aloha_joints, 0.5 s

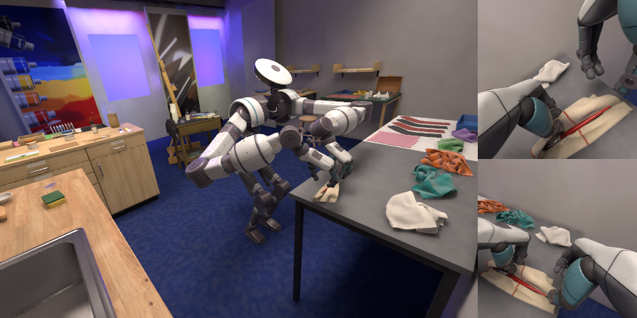R joints 77 65 -26 120 75 -74 38, 690 -286 912, -6 31 -95, 99 16 -1, 40, tips 22 28 153, 30 88 155, 6 88 155. L joints 125 16 -88 110 52 -95 94, 690 -147 864, 0 0 -100, -100 -3 0, 0, tips 22 -48 154, 32 -64 155, 5 -60 154. Torso joints 280. Base. Camera 1107 -1068 1407, -72 57 -41, 65 76 -8
[2.174, 0.287, -1.544, 1.928, 0.907, -1.656, 1.636, 0.00, 0.022, -0.048, 0.154, 0.032, -0.064, 0.155, 0.005, -0.060, 0.154, 1.338, 1.127, -0.450, 2.087, 1.300, -1.297, 0.671, 0.34, 0.022, 0.028, 0.153, 0.030, 0.088, 0.155, 0.006, 0.088, 0.155, 0.280, 0.000, 0.000, 0.000]

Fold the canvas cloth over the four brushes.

[2.169, 0.287, -1.570, 1.924, 0.834, -1.639, 1.644, 0.00, 0.023, -0.069, 0.146, 0.029, -0.049, 0.150, 0.006, -0.055, 0.151, 1.338, 1.127, -0.450, 2.087, 1.300, -1.297, 0.671, 0.34, 0.022, 0.028, 0.154, 0.030, 0.088, 0.155, 0.005, 0.088, 0.154, 0.280, 0.000, 0.000, 0.000]
